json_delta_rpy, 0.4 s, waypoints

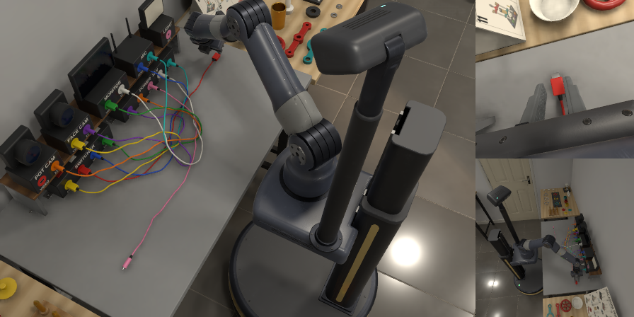R 574 -360 50, 3 -49 -87, -100 -6 0, 28. Base. Camera -123 783 1320, 26 -50 -83, -88 -47 0

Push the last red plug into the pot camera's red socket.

{"arm": {"position": {"x": -0.2, "y": 0.7, "z": -34.8}, "rotation": {"roll": -0.4, "pitch": 0.0, "yaw": -2.0}}}
